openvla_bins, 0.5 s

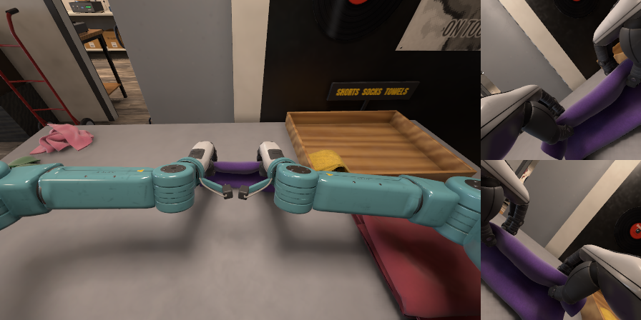R 62 17 540, -9 35 93, 0 -94 35, 14, tips 15 30 125, 22 59 126, 4 59 126. L -80 17 540, 9 35 93, 1 93 -36, 13, tips 17 -31 125, 21 -58 126, 4 -59 126. Base. Head 0 43. Camera 1282, 0 -73 -68

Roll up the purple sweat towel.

128 133 163 176 129 128 0 128 127 128 128 128 128 128 128 128 127 132 163 176 127 128 0 128 130 129 128 128 128 127 127 129 128 128 128 128 128
